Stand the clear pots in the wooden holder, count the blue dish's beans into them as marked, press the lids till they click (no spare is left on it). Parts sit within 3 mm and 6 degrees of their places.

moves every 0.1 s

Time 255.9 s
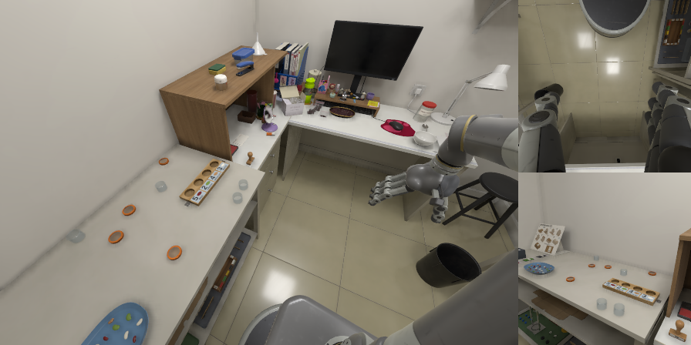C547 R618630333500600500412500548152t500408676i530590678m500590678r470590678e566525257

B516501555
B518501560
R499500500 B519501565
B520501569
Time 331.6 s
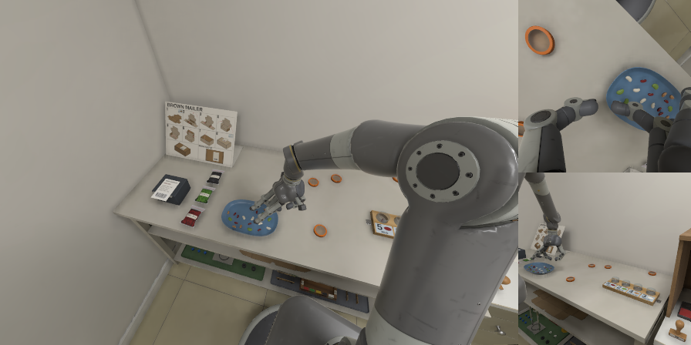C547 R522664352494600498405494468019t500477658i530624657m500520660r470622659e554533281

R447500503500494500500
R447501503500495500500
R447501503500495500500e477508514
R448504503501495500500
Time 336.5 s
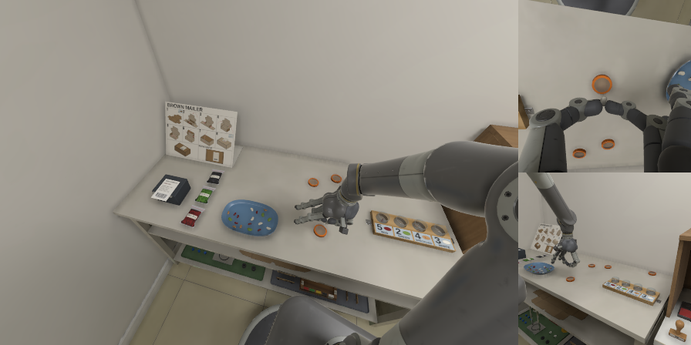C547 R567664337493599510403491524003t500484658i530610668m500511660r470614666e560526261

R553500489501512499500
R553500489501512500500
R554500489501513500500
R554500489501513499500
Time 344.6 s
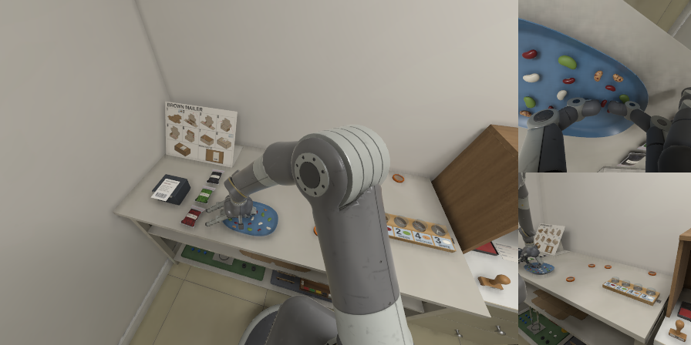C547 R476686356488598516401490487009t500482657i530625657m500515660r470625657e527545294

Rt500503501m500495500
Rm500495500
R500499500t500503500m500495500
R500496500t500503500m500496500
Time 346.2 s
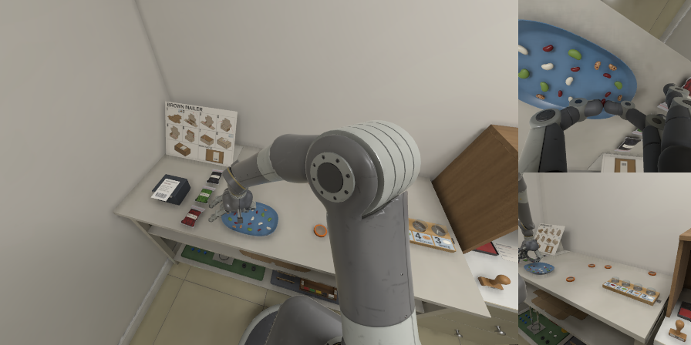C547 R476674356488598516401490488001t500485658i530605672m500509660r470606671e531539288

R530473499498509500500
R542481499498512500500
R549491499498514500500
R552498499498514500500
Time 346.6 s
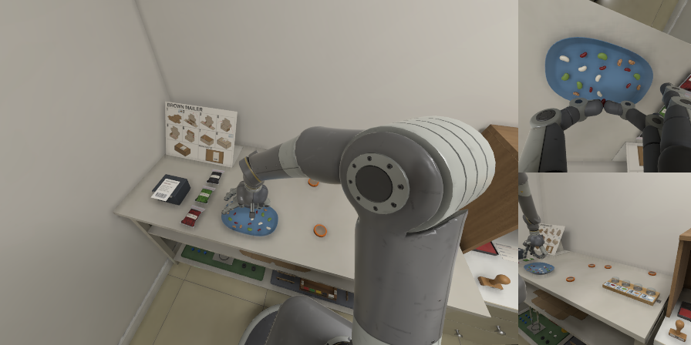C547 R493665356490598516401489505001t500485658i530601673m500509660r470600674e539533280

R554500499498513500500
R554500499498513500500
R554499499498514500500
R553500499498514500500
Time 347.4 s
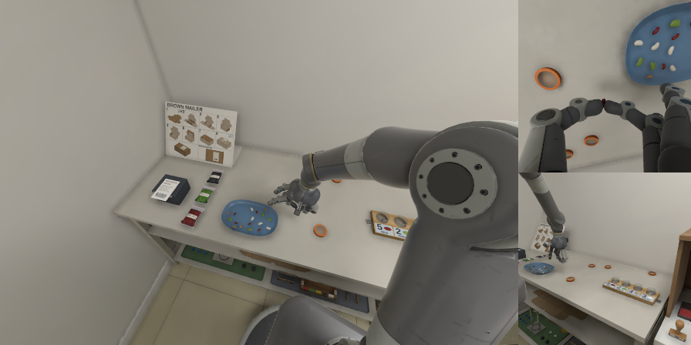C547 R541665354494599514412488546001t500485658i530601674m500509660r470600674e553529273

R553500499498513500500
R553500499498513501500
R553500499499514501500
R554500499499514500500
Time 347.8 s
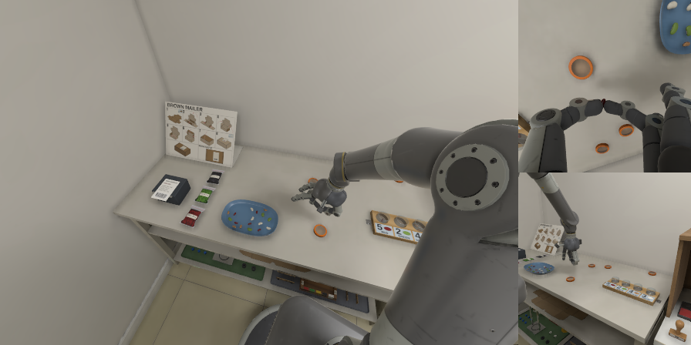C547 R564665354495599513423488563001t500485658i530601674m500509660r470600674e558530273

R553500499499513500500
R553500499499513501500
R553500499499514501500
R554500499499514501500
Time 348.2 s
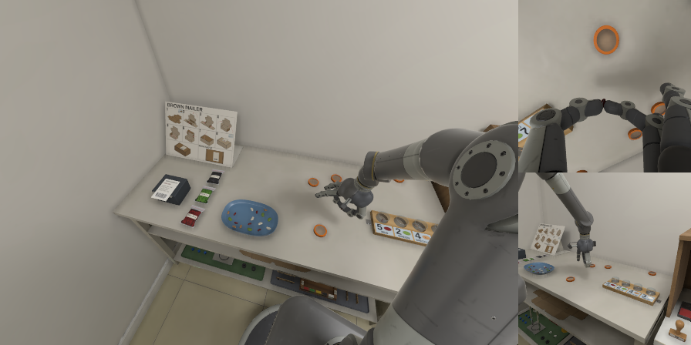C547 R588665354496599512438488578001t500485658i530601674m500509660r470600674e566532275

R553500499499513501500
R554500499499513501500
R554500499500514501500
R554501499500514501500
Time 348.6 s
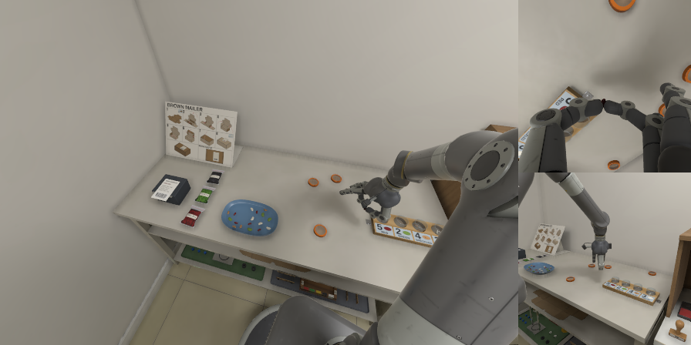C547 R612665353496599512456488589001t500485658i530601674m500509660r470600674e574535278

R552504499500513501500
R546512499500512501500
R537520499500510501500
R521522499
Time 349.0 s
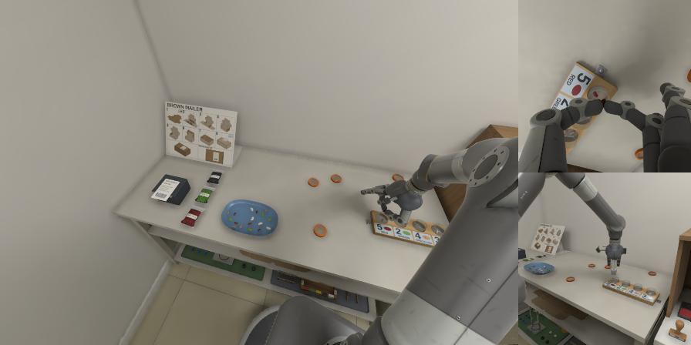C547 R632670353496599512473488596001t500485658i530601674m500509660r470600674e584542283

R507520500
R500512500
hold
hold
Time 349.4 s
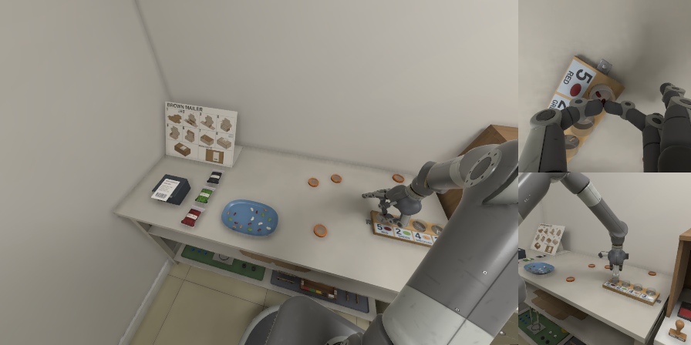C547 R634676352496599512474488596001t500485658i530601674m500509660r470600674e587545285

hold
R499499500t500502499i500499500m500496498
R500498500t500501500m500499499
R500497500t500499500i500501500m500501500
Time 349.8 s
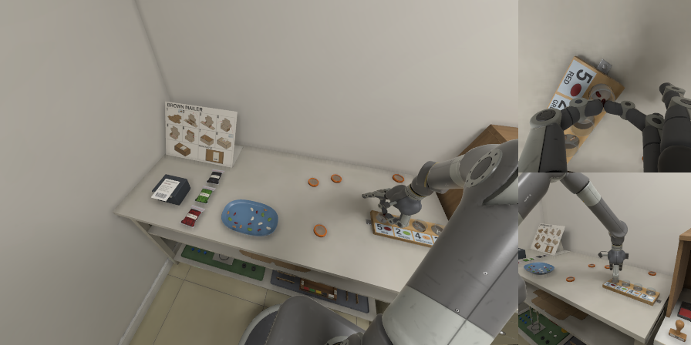C547 R634676352497599512474488596001t500485658i530600674m500509660r470600674e587545285

R500495500t500498500i500501500m500502500
R499488500t500496500m500504500e492495499
R495481500t500493500i500507496m500509500r500508496e489491496
R480479501500498500500t500496500i500514491r500515491
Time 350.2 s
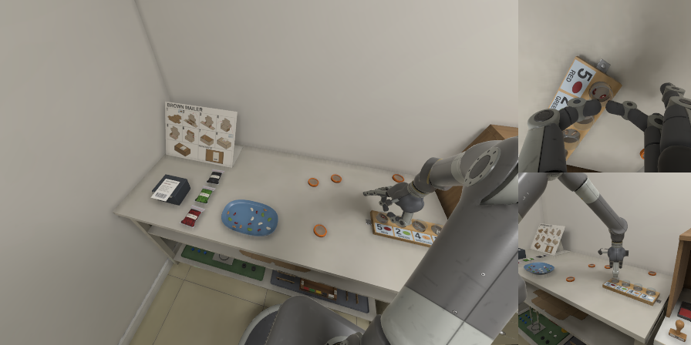C547 R633671352497599512474487596009t500481658i530603673m500513660r470602673e584543284

R465482501499495500500i500518488r500516489
R454488503499494500500r500515489
R449495503500494500500i500510492r500511492
R447499502500493500500
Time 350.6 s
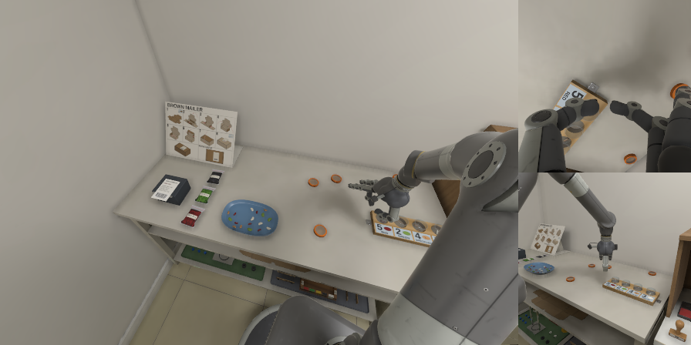C547 R614665353496599512466488593016t500479658i530620661m500519660r470622660e575536279

R447499502499493500500i500504496r500503498
R447500503499494500500
R447500503500494501500i500502498
R447500502500493501500i500504496
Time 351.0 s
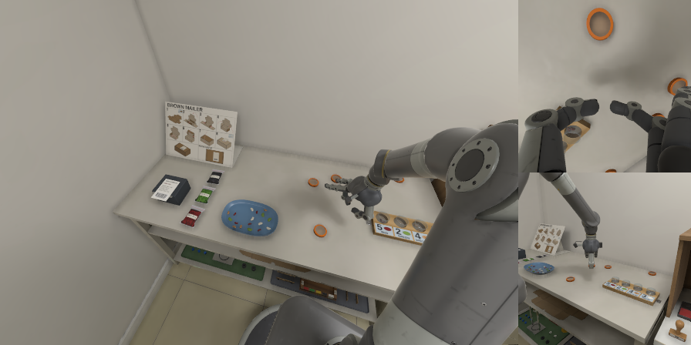C547 R591665354495599511457488590016t500479658i530621660m500519660r470624658e566533277

R447500502500493500500
R448500502500494500500
R448500502499494501500
R448500502499493500500i500505496
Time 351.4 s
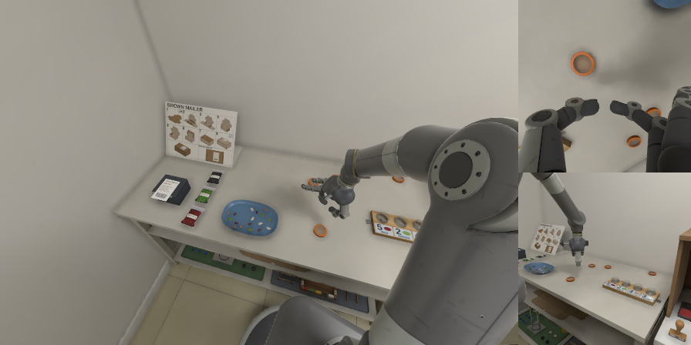C547 R567665355494599510448489585016t500479658i530622660m500519660r470624657e558531276

R447500502500493500500
R446499502500494501500i500503497
R448499502500494501500
R448500503500494500500i500499500
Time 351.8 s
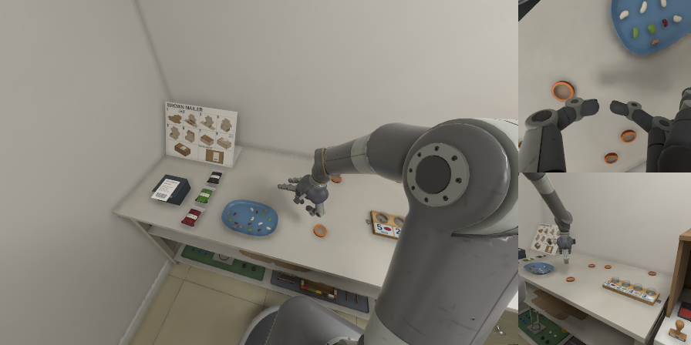C547 R544665356493599509440489579016t500479658i530625656m500519660r470624657e551531277

R447500503500494500500
R447500502500493500500
R447500502500493500500i500501500
R448500502500494501500i500500501
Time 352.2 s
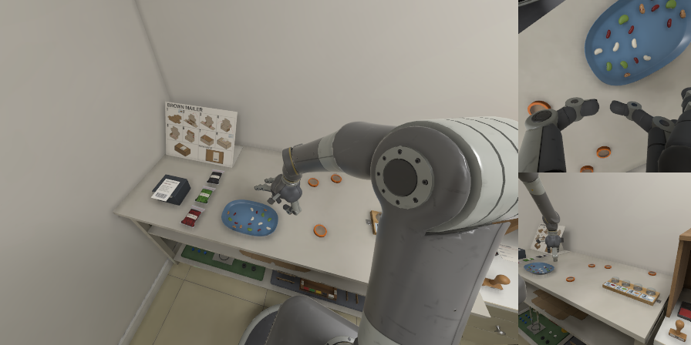C547 R520665357493599508433490573016t500479658i530625656m500519660r470624657e544532279

R447500502500494501500i500500501e480506507
R447500502500493500500
R447500503500493500500
R448501503500494501500i500501499
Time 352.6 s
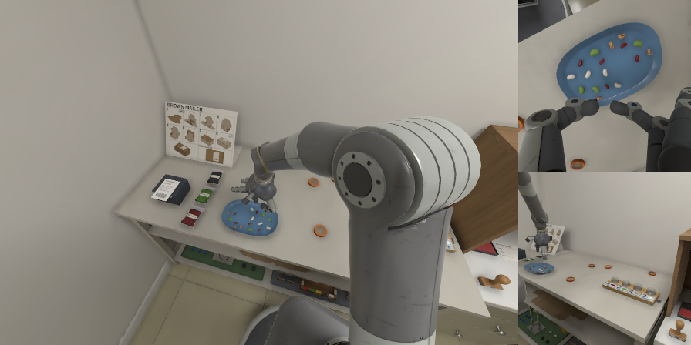C547 R497665358493600507426490566016t500479658i530623658m500519660r470624657e535535284

R448503502501494501500
R452512501501493500500
R458524502500493500500
R472535502
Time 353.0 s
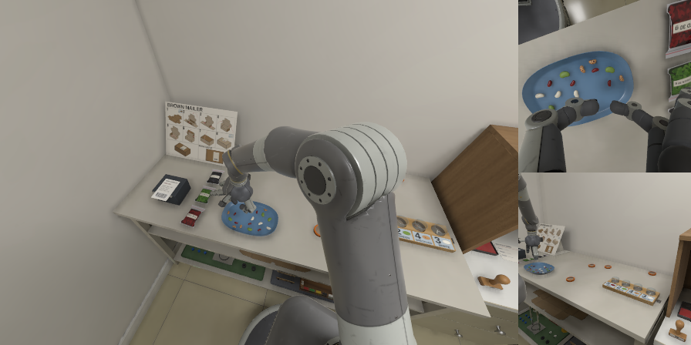C547 R476671359492600506419490558016t500479658i530623658m500519660r470624657e526542291

R486539501500498501500
R495533500501499501500
R500523500
R501512500
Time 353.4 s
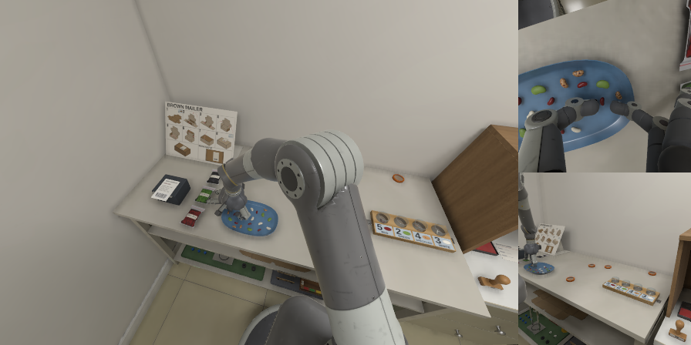C547 R472684359492600505418490557016t500479658i530623658m500519660r470624657e521549297

hold
R501500500
hold
Rt500504500m500495500
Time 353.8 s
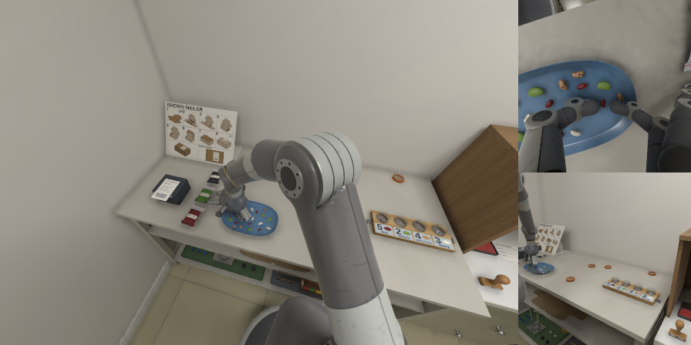C547 R472686359491599506419490557016t500479658i530623658m500519660r470624657e521550298

Rt500505500
R500501500m500495500
Rt500504500m500495499
R500501500m500495500
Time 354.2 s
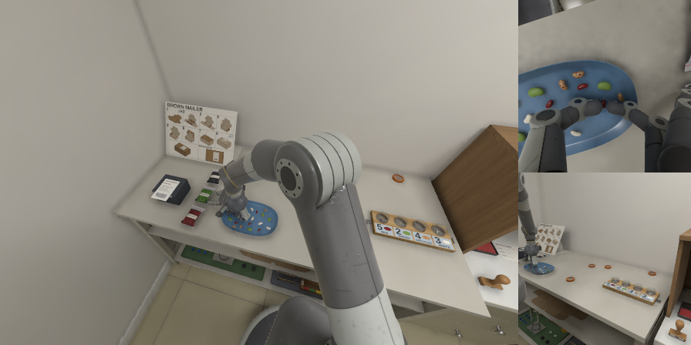C547 R472686360491599506419490557004t500485658i530623658m500512660r470624657e521550298

Rt500503500m500495500
Rt500503500m500495500
R500498500t500499500i500501499m500498499
R500496500t500501499i500498502m500496497r500494505
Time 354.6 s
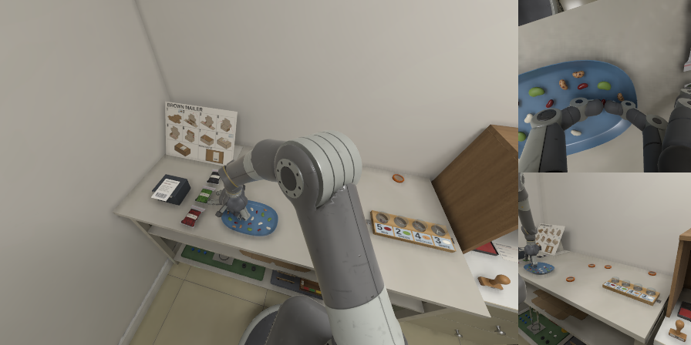C547 R472686359491599506419490557001t500485658i530623658m500510661r470624657e521550297

R501491500i500494505r500493506
R501486500t500504498i500492506m500495497r500492506
R500483500i500493506r500492506
R499484499i500496503r500492506
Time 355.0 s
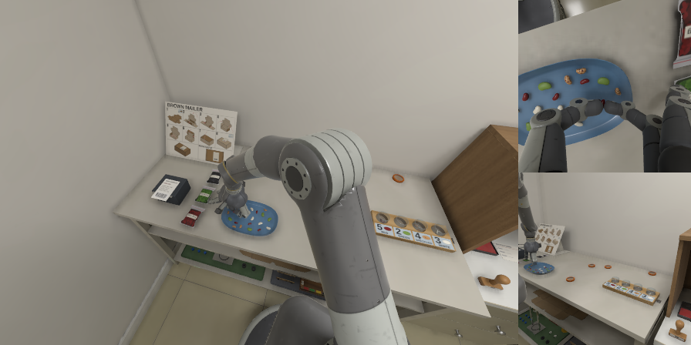C547 R472680360491599506419489557001t500485658i530612667m500509660r470614665e522547295

R500490500r500492505
R500497500i500499501m500495498r500492505
Ri500498501r500492505
Ri500499501r500492504
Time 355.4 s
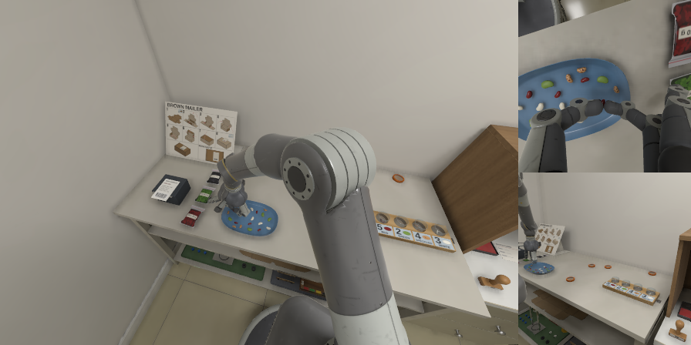C547 R472678359491599506419490557001t500485658i530609669m500509660r470605671e523546294

R500498499
R501489500
R503479500500501500500
R516473499500504500500
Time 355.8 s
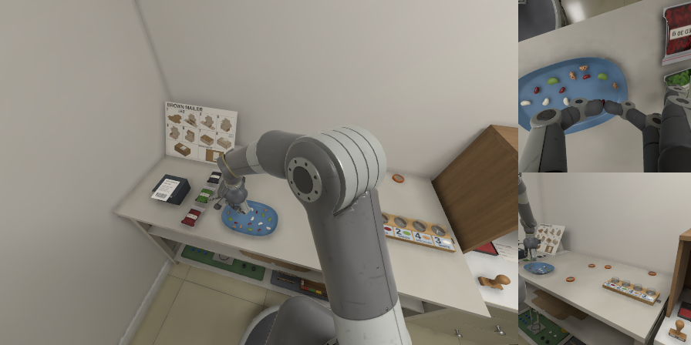C547 R473672359491599506419489558001t500485658i530610669m500509660r470600673e524544292

R531473498500507500500
R544481498500510500500
R551491498499511500500
R555498498499511500500
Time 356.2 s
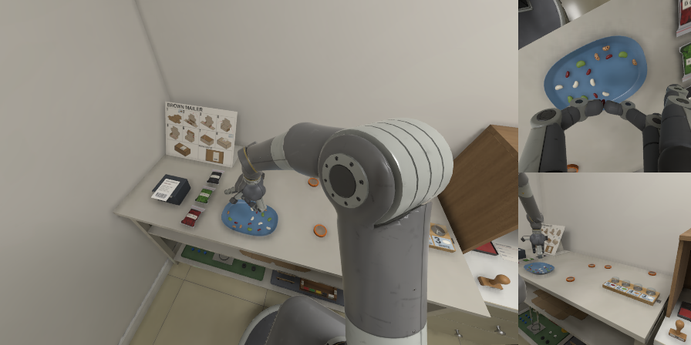C547 R493665359492599507429489570001t500485658i530610669m500509660r470600673e533536284

R556500498500511500500
R555500497500511500500
R554500497500510500500
R555500498500510499500
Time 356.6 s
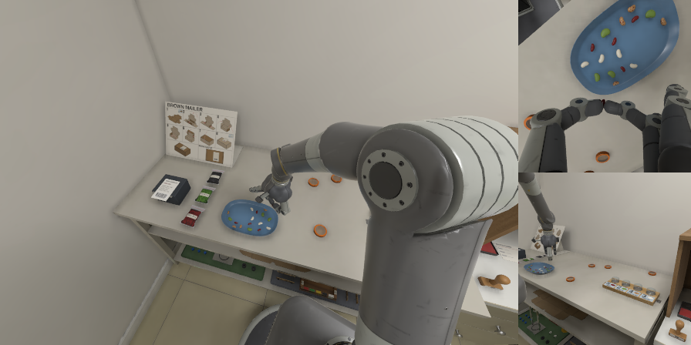C547 R517665357493599509441488580001t500485658i530610669m500509660r470600673e542532279

R555500498500511499500
R554500497500511500500
R554500497500511500500
R554500498500511500500e511498496
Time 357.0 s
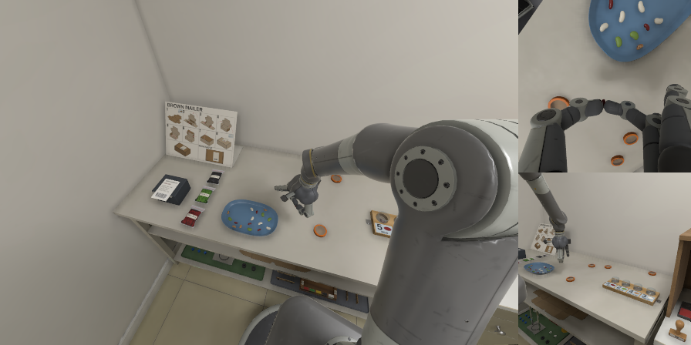C547 R541665356494599511456488589001t500485658i530610669m500509660r470600673e548530276

R554500498500511500500
R554500498500511499500
R555500497500511499500
R555500497500510500500
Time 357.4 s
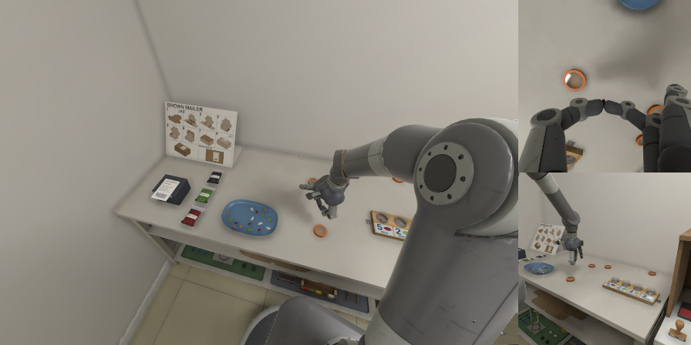C547 R566665355496599511471488595001t500485658i530610669m500509660r470600673e554530275

R555500498500510500500
R555500498500511499500
R554500498500511499500
R554500497500511500500
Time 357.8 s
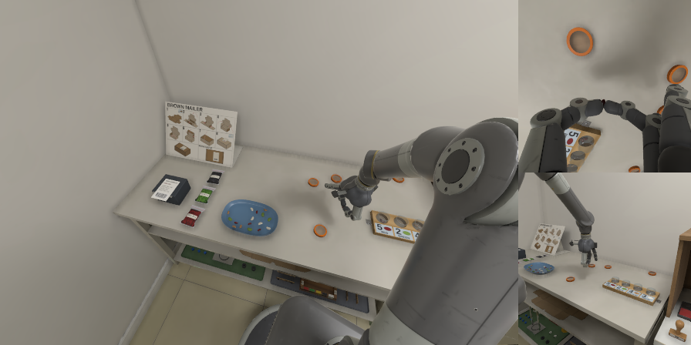C547 R590665354498599512487488598001t500485658i530610669m500509660r470600673e562532277

R555500497500511500500
R555500498500511499500
R554500498500511499500
R554501498500511499500
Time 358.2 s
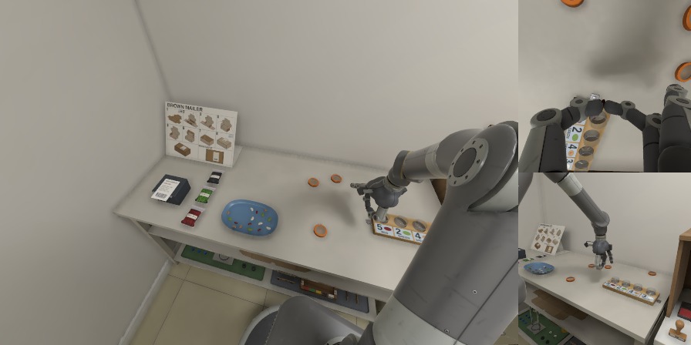C547 R614665353500599512504488599001t500485658i530610669m500509660r470600673e570535280

R553504498501510500500
R548512498501509500500
R539520498500508499500
R522523499500505499500
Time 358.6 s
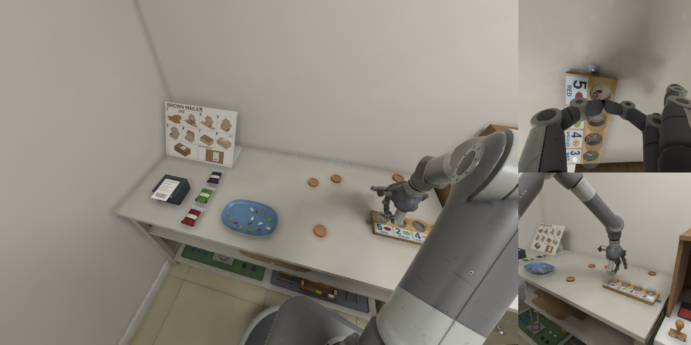C547 R633672352502599512517488598001t500485658i530610669m500509660r470600673e579541285

R507520500
R500512500
hold
hold
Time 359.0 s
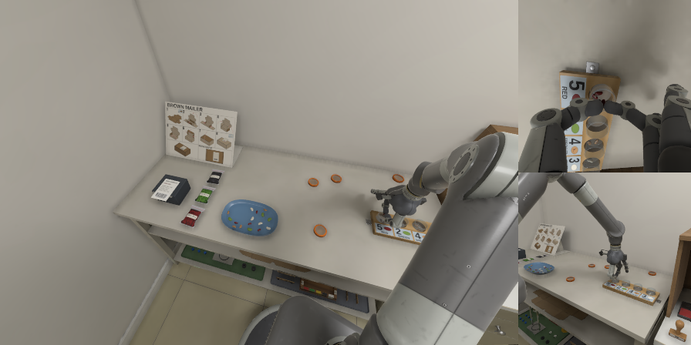C547 R634676352502599512517488598001t500485658i530610669m500509660r470600673e582544287

hold
R500499500t500503498i500501499m500497498
R500498500t500501499i500501500m500499499
R500497500t500499500m500501500
R499495500t500497500i500501499m500502500
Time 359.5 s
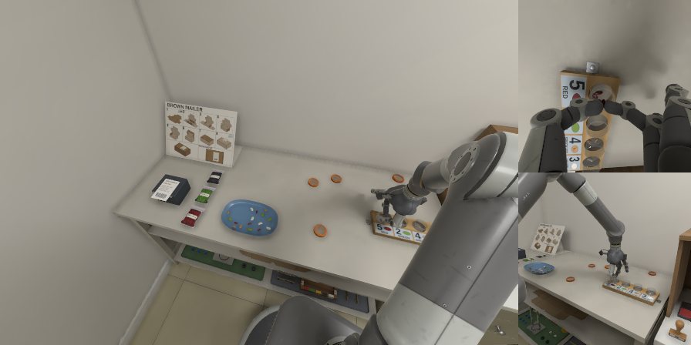C547 R634675352502599512517488598001t500485658i530609670m500510660r470600673e582544287

R498488500t500496500m500504500
R494482500500501500500t500493500i500503498m500508500r500506497
R480481501500505500500i500509493m500509500r500515491e480489495
R465484503500509500500i500511491r500518489
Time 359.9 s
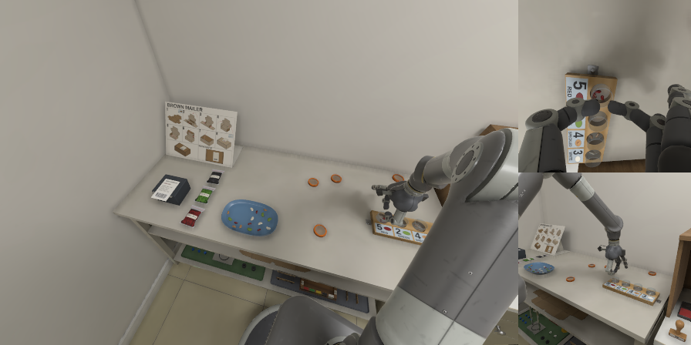C547 R632670352502599512519488597011t500480658i530611668m500515660r470603672e577540285

R454490504499510500500i500510492r500516489
R450496503499511500500i500507494m500501500r500510492
R448500503500511500500i500505496r500506495
R448500503500511500500r500504497
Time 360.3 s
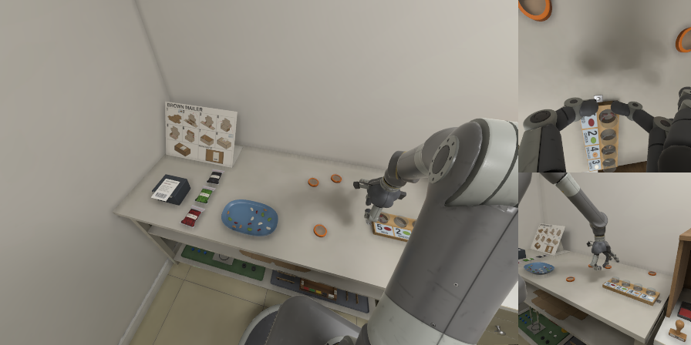C547 R609666354505599512536487592019t500478658i530623658m500520660r470622659e564535282

R448500503499511501500
R449500504499511501500
R448500504499511500500
R448500503500511500500
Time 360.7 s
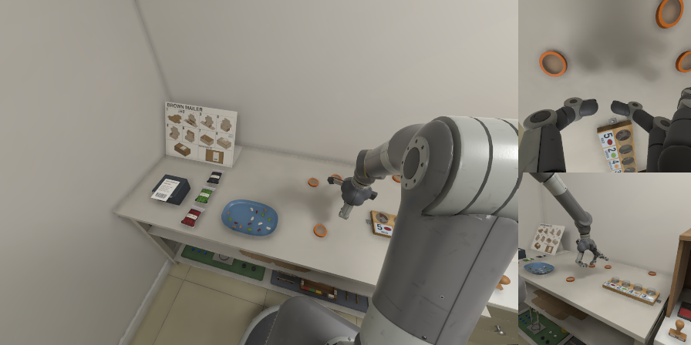C547 R586666356506599510552488585019t500477658i530625657m500520660r470625657e552533280

R448500503500511501500
R448500504500511501500
R448500504500511500500
R448500503499511500500
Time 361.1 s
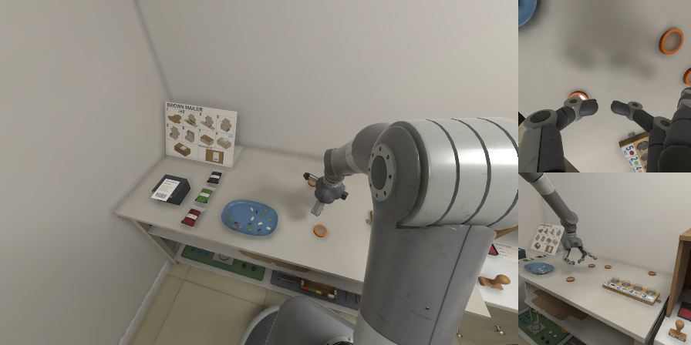C547 R563666357508599509566488575019t500477658i530625657m500520660r470624657e542532278

R448500503499511501500
R449500504500511501500
R449500504500511500500
R448500503500511500500e473506501
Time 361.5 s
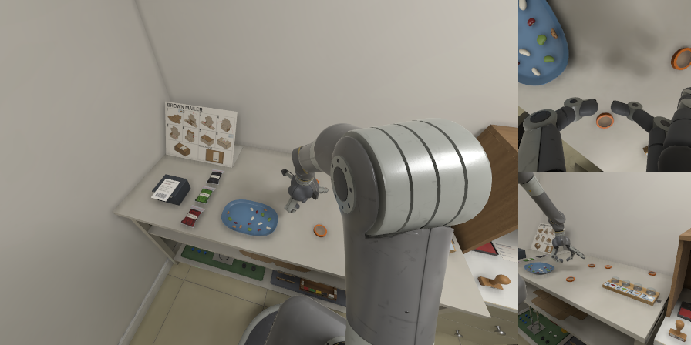C547 R540666359509599507577489562019t500477658i530625657m500520660r470624657e531533279

R448500503500511501500e473507500
R449500503500511501500
R449501504500511501500
R449504504500510500500
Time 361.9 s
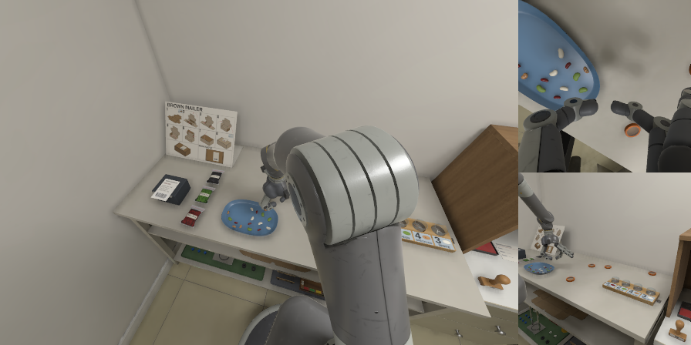C547 R517666360510599505587489548019t500477658i530625657m500520660r470624657e520537279

R451512504500510500500
R457521503500510501500
R472532502500507501500
R486538501500504501500
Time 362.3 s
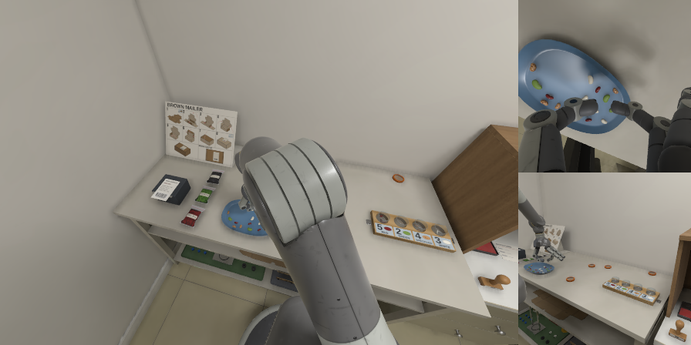C547 R499675362510599503593489535019t500477658i530625657m500520660r470624657e508545284

R495533500
R499522500
R501511500
R501503500501500500500
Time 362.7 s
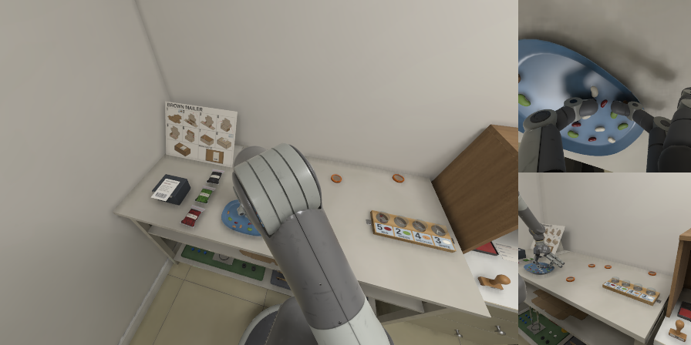C547 R497686362510599503594490534019t500477658i530625657m500520660r470624657e505550288

hold
hold
R501501500t500504500m500495500
Rt500505500
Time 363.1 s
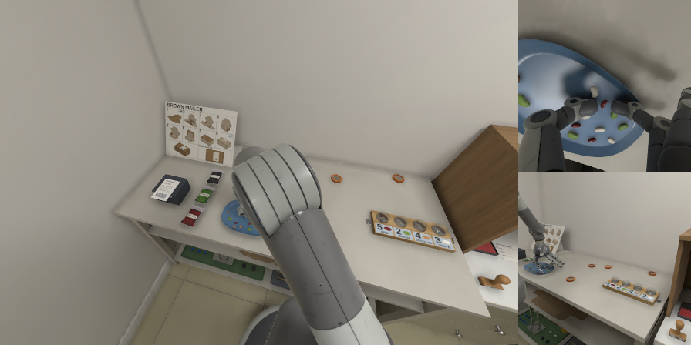C547 R497686362510599504594489534019t500478658i530625657m500520660r470624657e505550288

R500501500m500495500
R500502500t500504501m500495500
Rm500495500
Rt500503501m500495500
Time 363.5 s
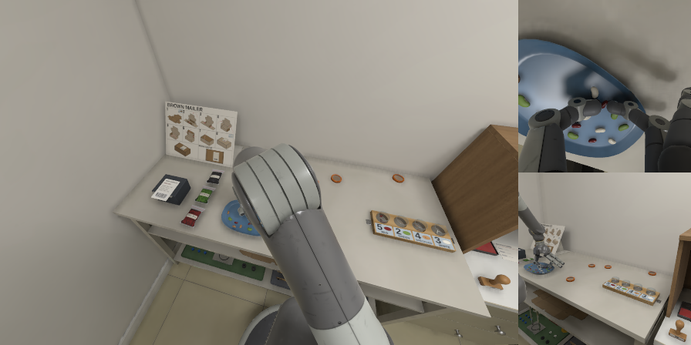C547 R497686362510599504594490534006t500483658i530625657m500513660r470624657e505550288

Rt500503500m500495499
R501501500t500501500m500499499
R501499500t500500499i500499501m500498498
R501495500t500501499i500495504m500496498r500495504
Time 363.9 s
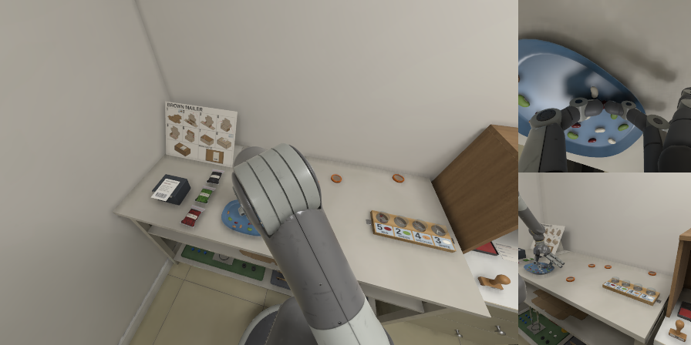C547 R497686362510599504594489534002t500485658i530625657m500510660r470624657e505550288

R500490500i500492507m500496498r500492507
R500486499t500502499i500493506m500496498r500492506
R500484499i500492506r500492506
R500484500i500493505r500493505
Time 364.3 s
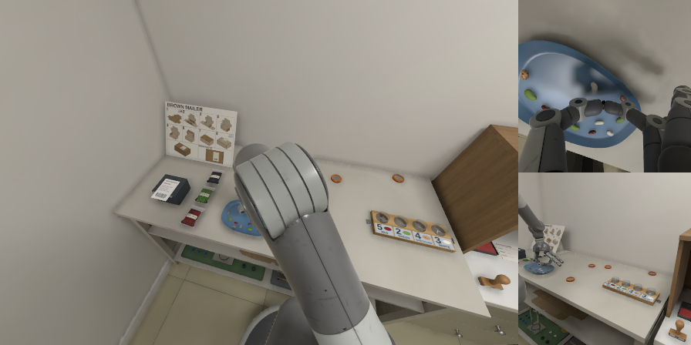C547 R497681361510599504594489534001t500485657i530618663m500509659r470616664e506547286

R500489500t500503499r500492505
Ri500494504r500492505
Ri500494504r500493504
Rr500494504
